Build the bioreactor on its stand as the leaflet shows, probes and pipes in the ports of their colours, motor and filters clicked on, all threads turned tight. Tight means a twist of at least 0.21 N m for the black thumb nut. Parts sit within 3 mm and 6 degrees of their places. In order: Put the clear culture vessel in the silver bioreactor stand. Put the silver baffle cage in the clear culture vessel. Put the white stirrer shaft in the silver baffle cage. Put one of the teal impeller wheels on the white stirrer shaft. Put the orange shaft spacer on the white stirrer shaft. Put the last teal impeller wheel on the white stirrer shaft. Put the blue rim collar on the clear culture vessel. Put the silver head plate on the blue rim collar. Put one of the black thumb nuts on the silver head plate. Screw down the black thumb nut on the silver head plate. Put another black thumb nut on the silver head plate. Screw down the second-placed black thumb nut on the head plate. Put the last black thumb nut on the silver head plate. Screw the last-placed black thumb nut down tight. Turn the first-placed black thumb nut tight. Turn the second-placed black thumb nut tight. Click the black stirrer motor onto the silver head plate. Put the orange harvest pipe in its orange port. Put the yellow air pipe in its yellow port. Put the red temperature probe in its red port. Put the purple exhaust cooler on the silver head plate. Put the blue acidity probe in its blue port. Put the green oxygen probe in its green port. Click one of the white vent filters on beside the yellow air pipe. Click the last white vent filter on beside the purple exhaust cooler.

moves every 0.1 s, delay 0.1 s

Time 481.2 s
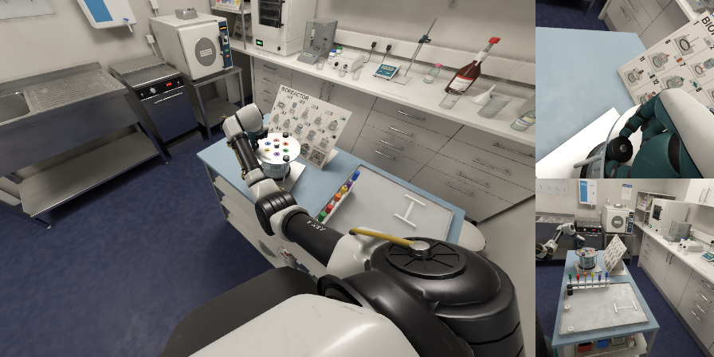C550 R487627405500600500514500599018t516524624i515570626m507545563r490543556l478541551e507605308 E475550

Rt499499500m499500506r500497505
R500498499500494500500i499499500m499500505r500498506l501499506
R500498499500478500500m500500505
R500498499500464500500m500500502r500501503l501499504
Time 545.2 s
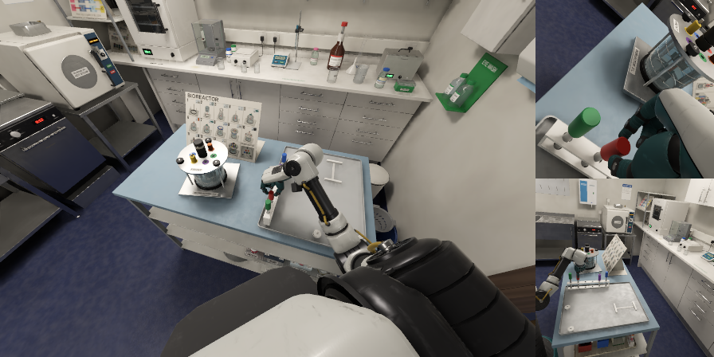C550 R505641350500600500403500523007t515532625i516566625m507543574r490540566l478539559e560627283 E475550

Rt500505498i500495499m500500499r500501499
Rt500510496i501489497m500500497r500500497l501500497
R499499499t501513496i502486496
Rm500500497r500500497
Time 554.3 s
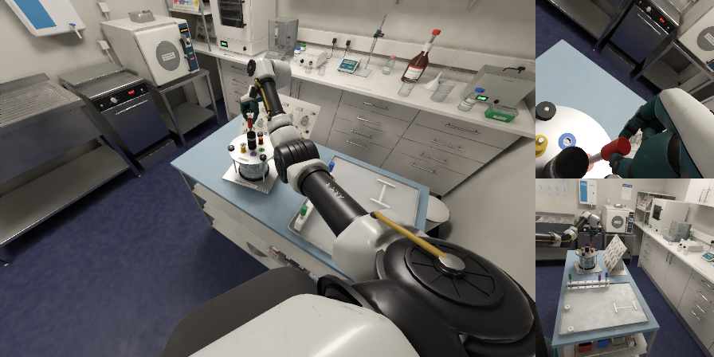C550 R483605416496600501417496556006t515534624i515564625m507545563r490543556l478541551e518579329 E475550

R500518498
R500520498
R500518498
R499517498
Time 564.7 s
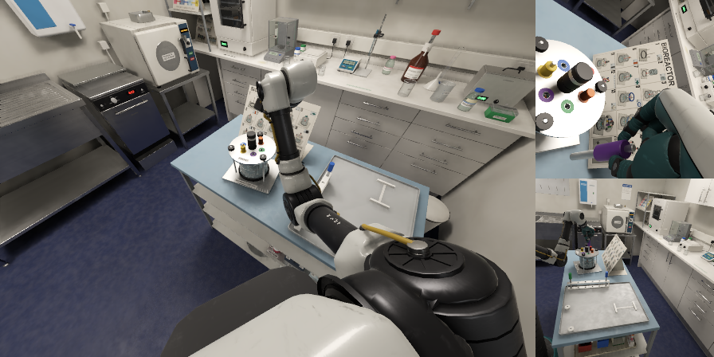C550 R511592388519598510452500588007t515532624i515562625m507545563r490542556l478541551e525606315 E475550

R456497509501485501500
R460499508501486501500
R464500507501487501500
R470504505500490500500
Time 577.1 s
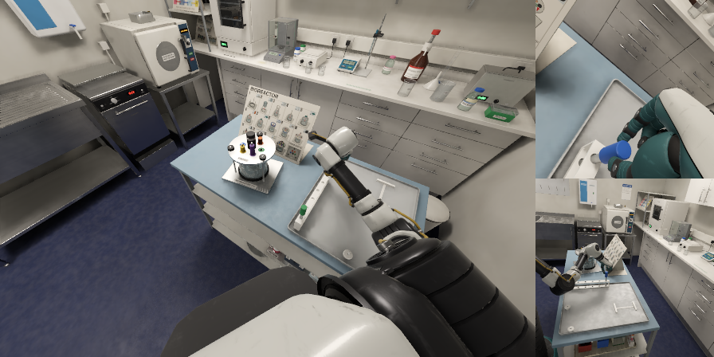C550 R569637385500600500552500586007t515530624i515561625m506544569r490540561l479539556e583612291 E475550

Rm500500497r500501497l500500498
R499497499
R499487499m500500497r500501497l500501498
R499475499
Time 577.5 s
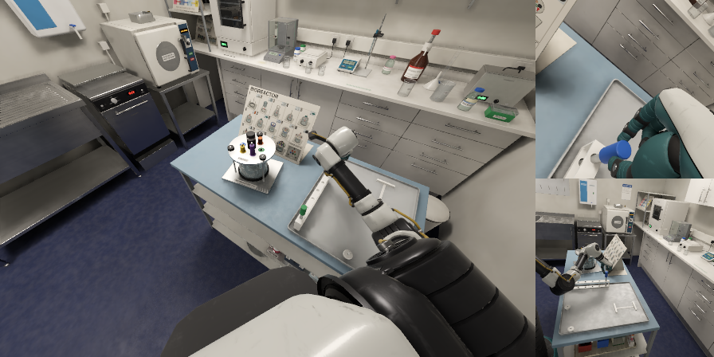C550 R569637385500600500552500586007t515531624i515561625m506545566r490541558l479540553e583612291 E475550

R499461500m500501497r500501498
R498452500l500501499
R493444505500498500500
R486442511500496500500
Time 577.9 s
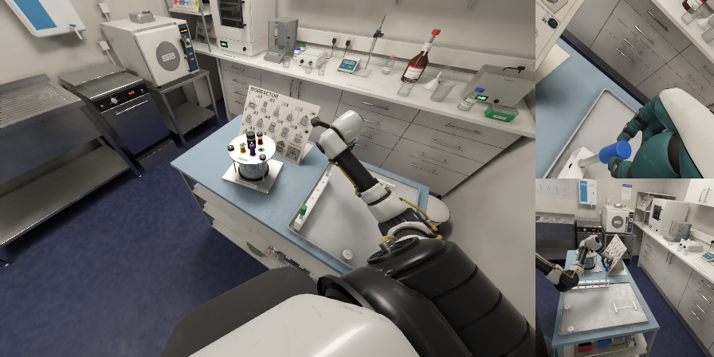C550 R568621385500600500552500586008t515531624i515561625m506545563r490542556l478541551e586607295 E475550

R477443518500495500500
R470447522500494500500
R466450524499492500500
R464452523500491499500
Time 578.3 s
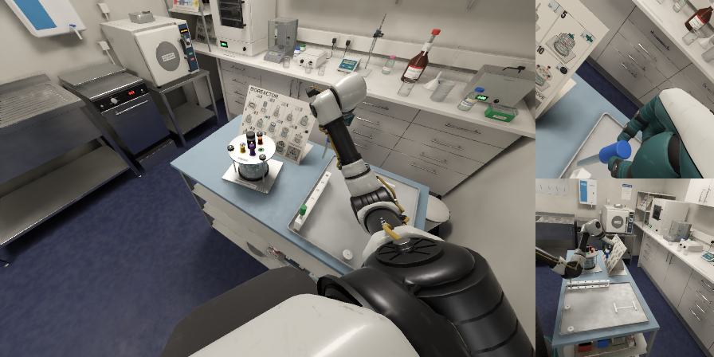C550 R559599393500600500545500589008t515531624i515561625m506546562r490542556l478541551e570604311 E475550

R461454521500490500500
R457456518500489500500
R453458517501488500500
R450462516501488500500
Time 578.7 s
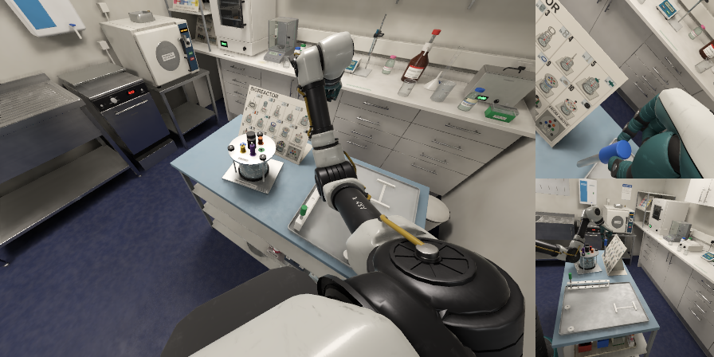C550 R544582402500600499531501595008t515531624i515561625m506546562r490542556l478541551e545594325 E475550

R446468514501487500500
R443472511501486500500
R441477508501486500500
R440481506500485500500
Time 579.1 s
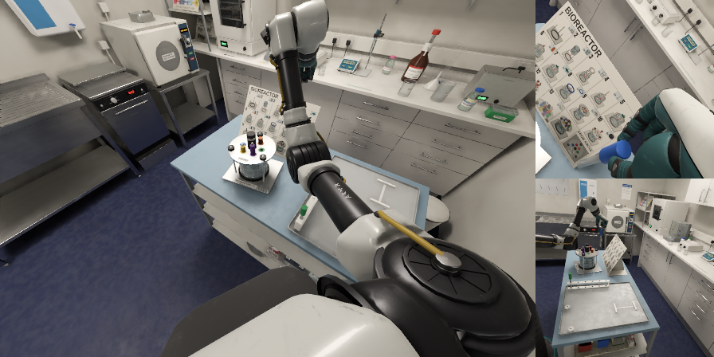C550 R522570408500600499513501599008t515531624i515561625m506546562r490542556l478541551e526581330 E475550

R439486504500485500500
R437490502501484500500
R436494500501484500500
R438497499501485500500
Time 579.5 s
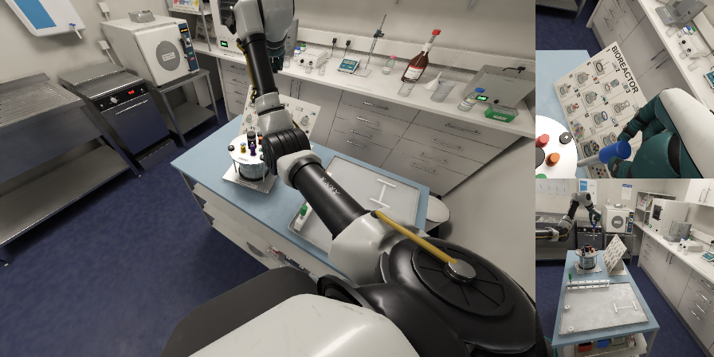C550 R497565410501600499491501600008t515531624i515561625m506546562r490542556l478541551e511571329 E475550

R442500498500486501500
R449506498500487501500
R466520498500491501500
R485534498
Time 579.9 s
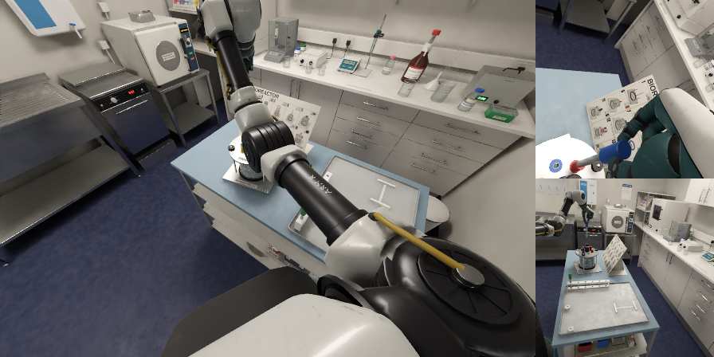C550 R475567410501600499472501596007t515531624i515561625m506546562r490542556l478541551e501565326 E475550

R496539498
R500536499
R500531498501500500500
R500528498
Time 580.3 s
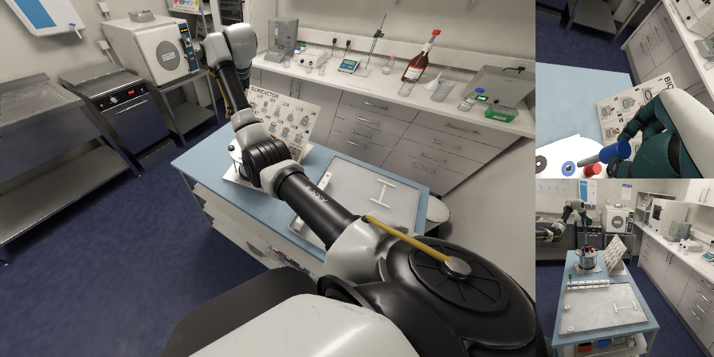C550 R473583410500600499471501596007t515531624i515561625m506546562r490542556l478541551e500574323 E475550

R499523498
R499519498
R499514498
R500510498
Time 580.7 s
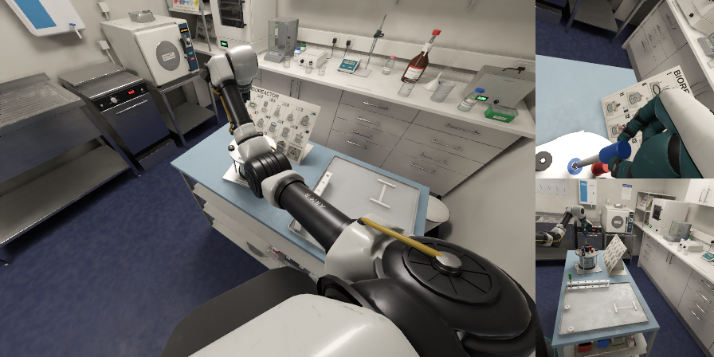C550 R473592410500600499471501596007t515531624i515561625m506546562r490542556l478541551e501582321 E475550

R500505498
hold
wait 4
R500497497
hold
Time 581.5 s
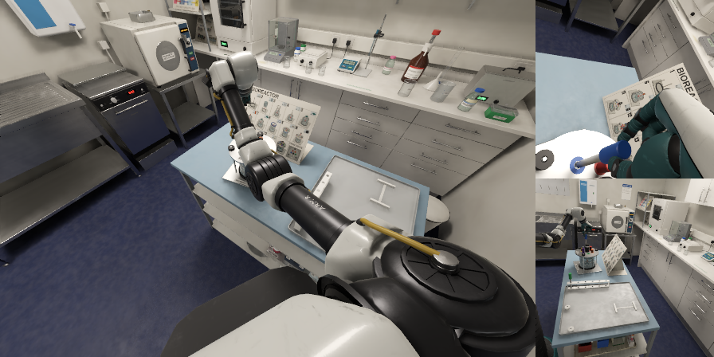C550 R473595410500600500471501596007t515531624i515561625m506546562r490542556l478541551e501584320 E475550

R499498498
hold
hold
hold
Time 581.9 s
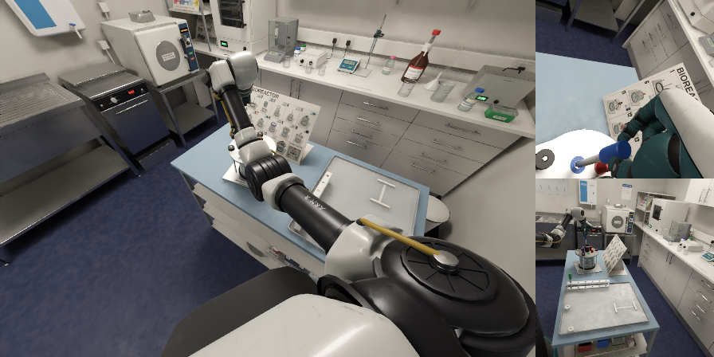C550 R473595410500600499471501596007t515531624i515561625m506546562r490542556l478541551e501584320 E475550

R499499498
R498501498501500499500
R498503498
R499503498
R500503498
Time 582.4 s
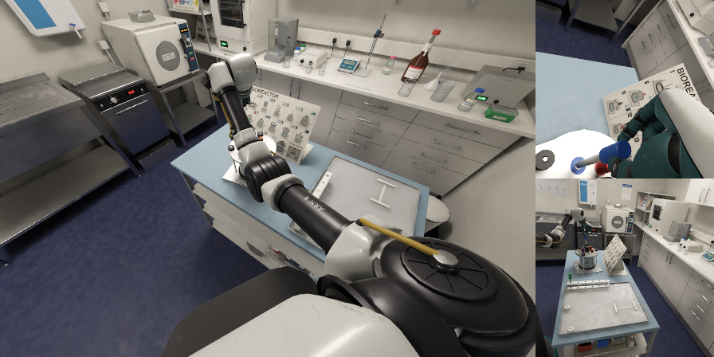C550 R473596410501600500471500596007t515531624i515561625m506546562r490542556l478541551e501584319 E475550

R500503498
R500503498
R499503499
R499503499
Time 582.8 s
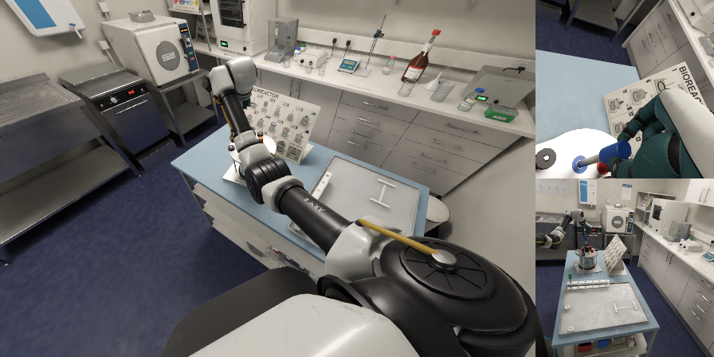C550 R473598409501600500471500596007t515531624i515561625m506546562r490542556l478541551e501586319 E475550

R499503498
hold
hold
hold
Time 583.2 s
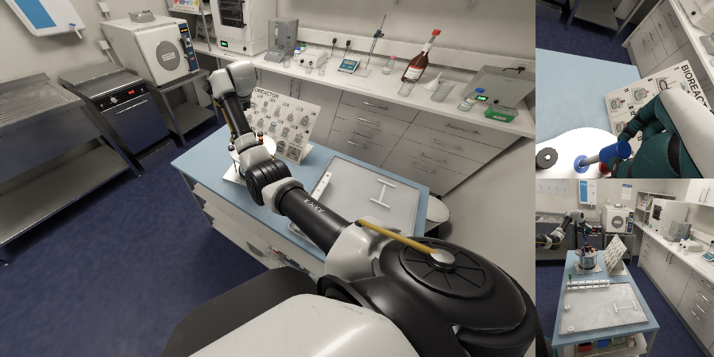C550 R473600409501600500471500596007t515531624i515561625m506546562r490542556l478541551e501587319 E475550

R500499498
R500502499
R500507499
R500513498
R500517498
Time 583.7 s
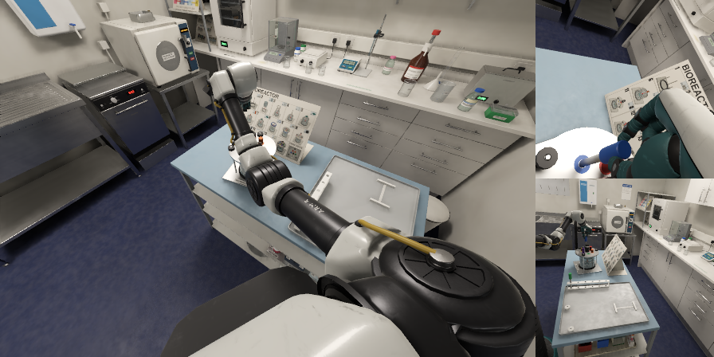C550 R473601410501600500471500596007t515531624i515561625m506546562r490542556l478541551e501587318 E475550

R500519498
R500519499
R500520498i503484495r499501500l500501500
R499517499
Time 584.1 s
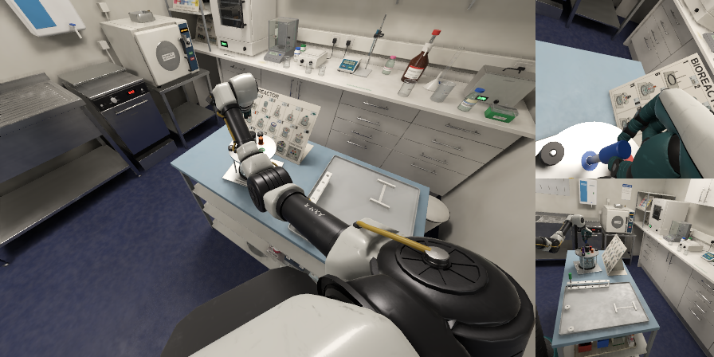C550 R473609410501600500471500596007t515531624i515561625m506546562r490542556l478541551e502591317 E475550

R499515498
R499512498
R500511498
R500509499
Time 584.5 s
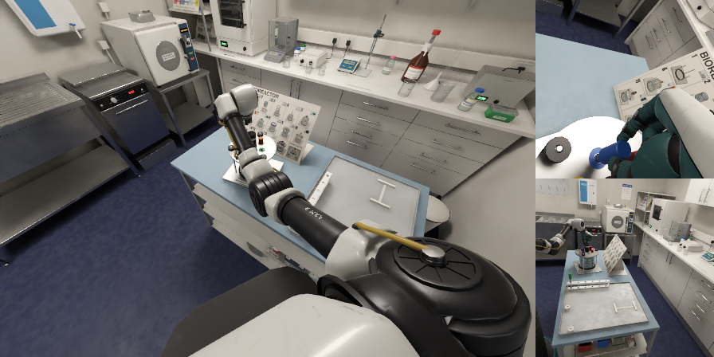C550 R473616410501600500471500596007t515531624i516561626m506545562r489543556l478542551e503594315 E475550

R500507499
R499504499
R499502498t502514496
hold
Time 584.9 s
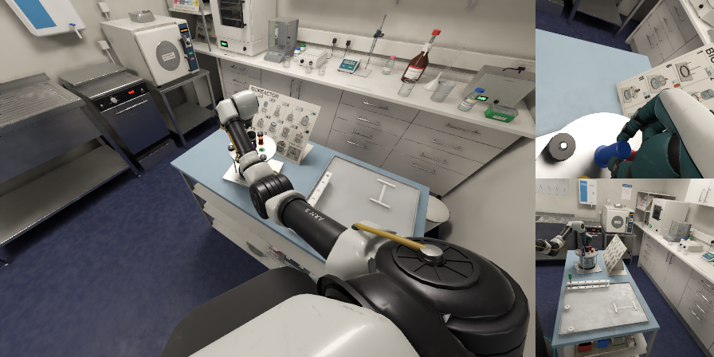C550 R473620410501600500471500596007t515531624i516561626m506545562r489543556l478542551e503596314 E475550

R500498498
hold
hold
hold
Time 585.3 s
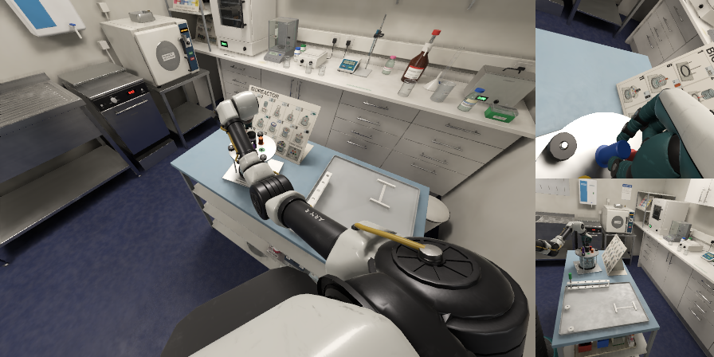C550 R473620410501600500471500596008t515530624i516561626m506545562r489543556l478542551e503596314 E475550

Rt501507498i501492497
Rt499500500i500499500
Rt500498500i500502500
Rt500496500i500504500
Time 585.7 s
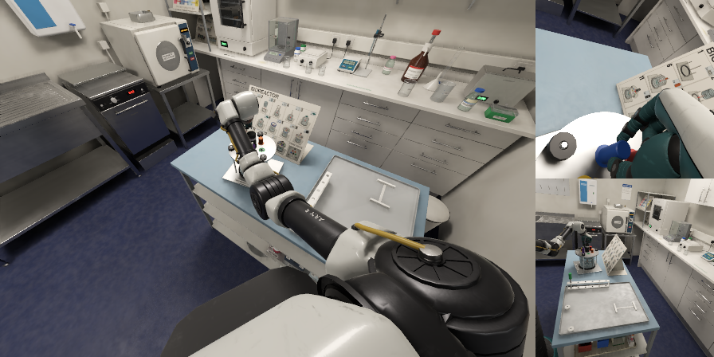C550 R473620410501600500471500596009t515529624i516561626m506545562r489543556l478542551e503596314 E475550

Rt500495500i499507500m500500502r500499502l500499501
Ri499506500m500497504r500500504l501497503
Rt500499500i499503500m500499506r500499503l501499503
Rt500501500m500500506r500498506l501499505
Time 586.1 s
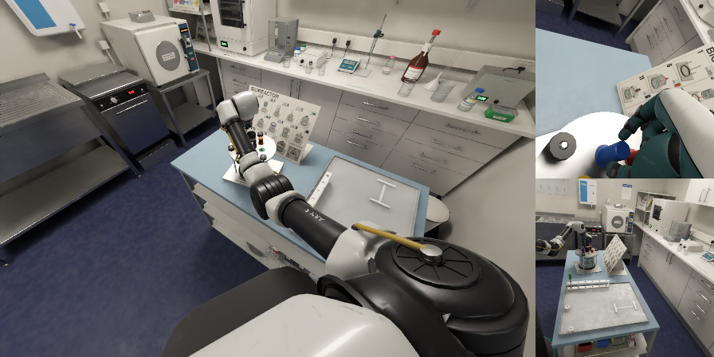C550 R473620410501600500471500596017t515524624i516568626m506545564r490542558l478541552e503596314 E475550

Rm500500503
Rm500500502r500501503l501499504
Rm500500502r500500502
Rr500500502
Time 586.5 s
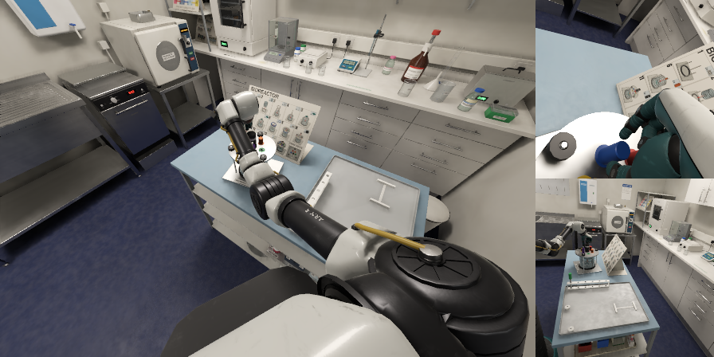C550 R473620410501600500471500596016t515525624i515568626m506544570r490541564l479539558e503596314 E475550

Rm500500502l500500501
R499496498m500500502
R499488498m500500502
R500477498t500497500i500503500m500500502
R503466492500496501500
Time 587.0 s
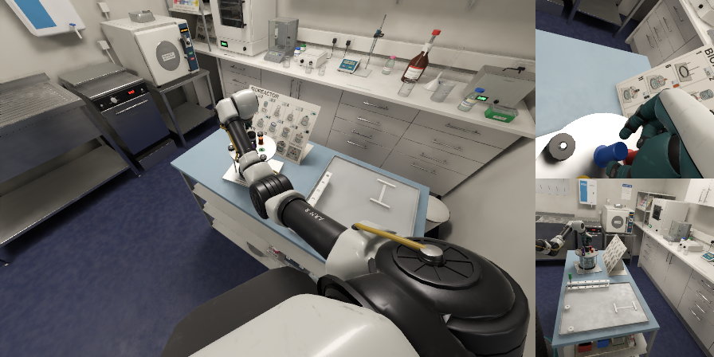C550 R473618410501600500471500596016t515525624i515569626m507544573r490541566l478539559e503595314 E475550

R508461484499492501500
R517467471499485502500
R525476459498478503500
R530487450498473504500
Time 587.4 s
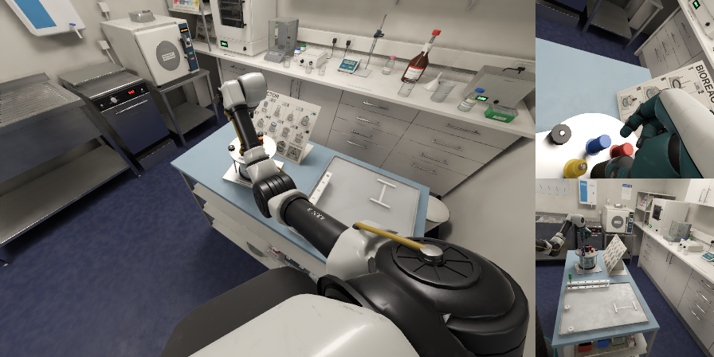C550 R478605402499600500457500590020t515522624i515571626m507544574r490541566l478539559e506596315 E475550

R531493448497472504500
R531501447496471503500
R530507448496471503500
R530512448495471503500
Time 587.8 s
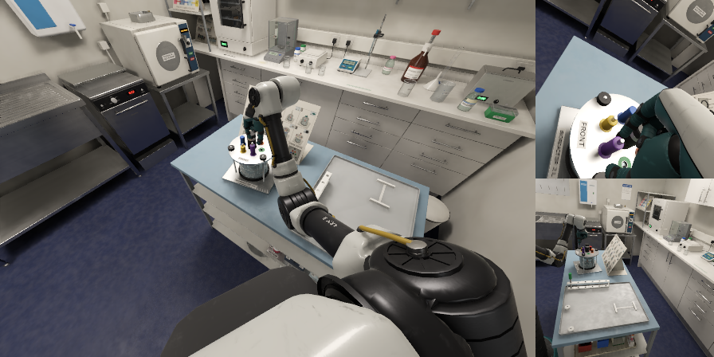C550 R490603382495600496426499568020t515522624i515571626m507544574r490541566l478539559e521608313 E475550

R529516448495472502500
R529520449495473502500
R527523450495473502500
R525523454494475502500
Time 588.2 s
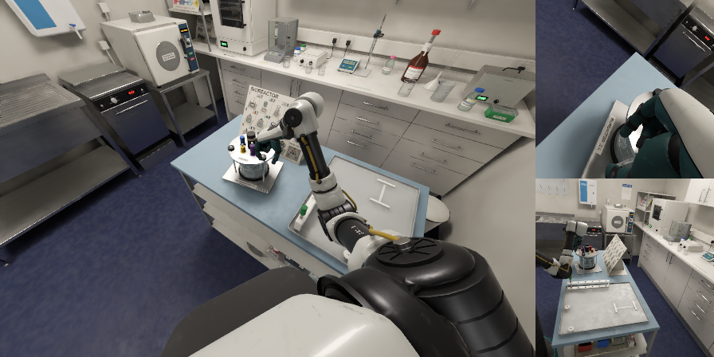C550 R501611362496599489406500535020t515522624i515571626m507544574r490541566l478539559e549615308 E475550

R523522457495477501500
R520520462495480501500
R517518467496482501500
R514516473496485501500
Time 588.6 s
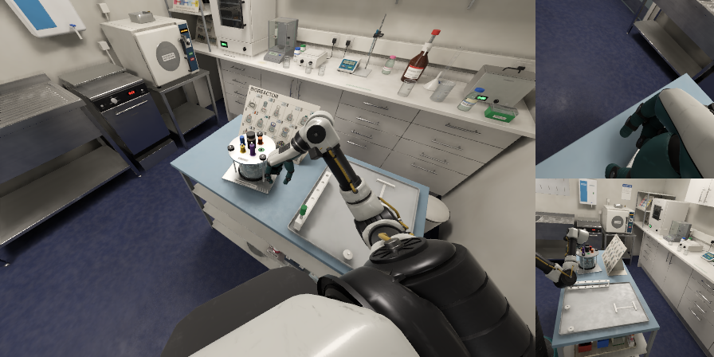C550 R510620345499599483400500505020t515522624i515571626m507544574r490541566l478539559e573612300 E475550

R512513477497488500500
R510510482498491500500
R507507486499493500500
R503503492499496500500
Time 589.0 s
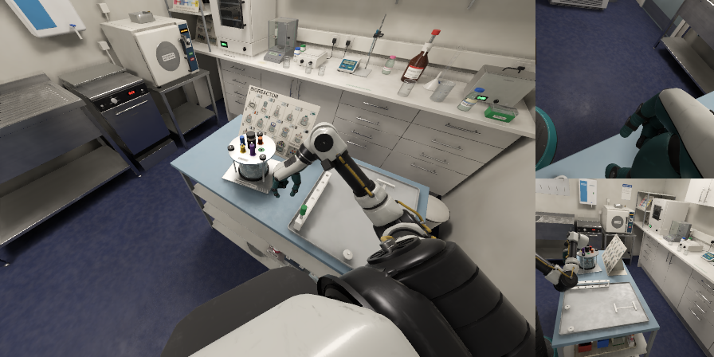C550 R516625337502598480401500489020t515522624i515571626m507544574r490541566l478539559e584609295 E475550

R500500496499498500500
hold
hold
hold
hold
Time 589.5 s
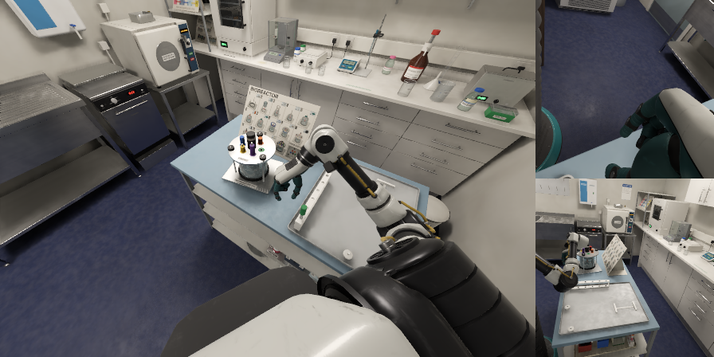C550 R516626335503598479401500486020t515522624i515571626m507544574r490541566l478539559e585608294 E475550

R499499500
R499500501
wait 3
B500500496
B500500483
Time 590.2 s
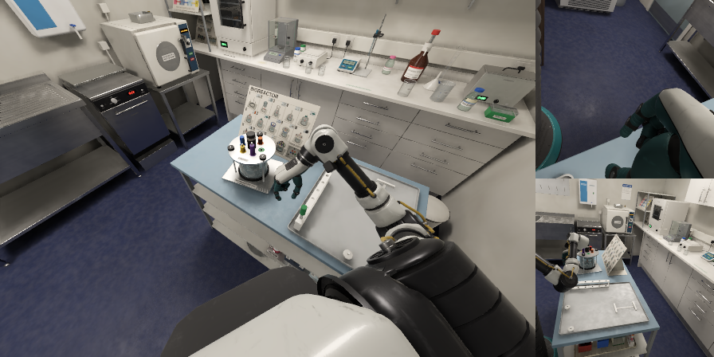C550 R516626336503598479401500486020t515522624i515571626m507544574r490541566l478539559e585608294 E475550

B500500465
B500500453
B500500452
B500500463
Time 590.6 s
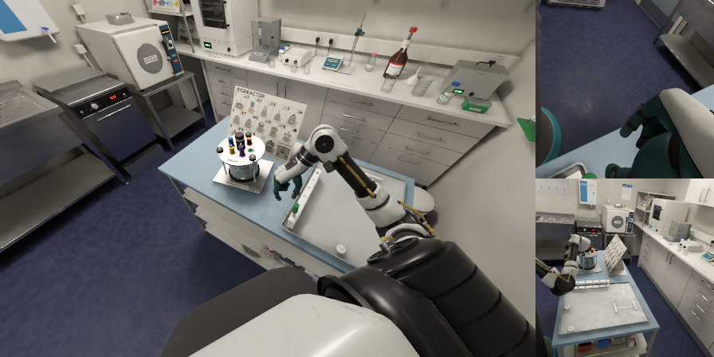C550 R516626336503598479401500486020t515522624i515571626m507544574r490541566l478539559e585608294 E475550

B500500482
hold
hold
R499504501 B500500500
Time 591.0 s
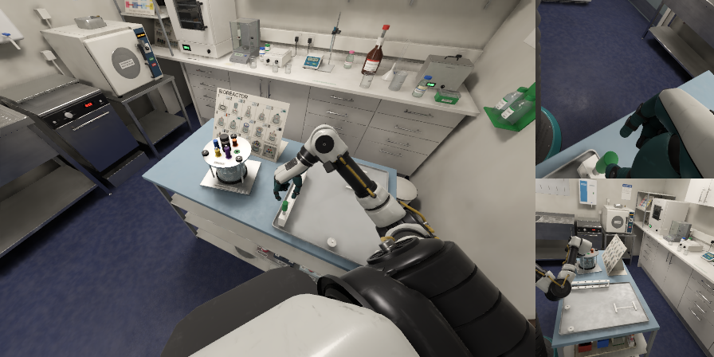C550 R516626336502598479401500486020t515522624i515571626m507544574r490541566l478539559e585608295 E475550

R500509501
R501513500
R500514500
R500513500
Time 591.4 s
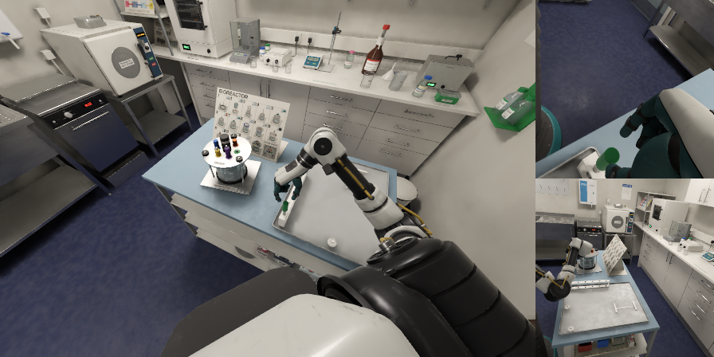C550 R517630336503598479401500486020t515522624i515571626m507544574r490541566l478539559e584610293 E475550

R499512499
R499510499
R499508499
R499506500
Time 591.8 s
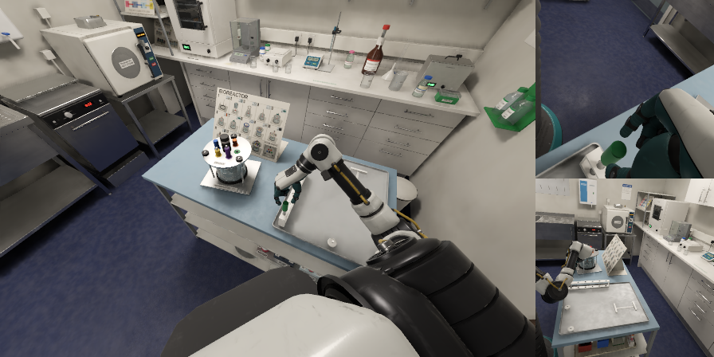C550 R517635336503598479401500486020t515522624i515571626m507544574r490541566l478539559e582613291 E475550

R499504500
hold
R499500499
Rt500506500i499493500
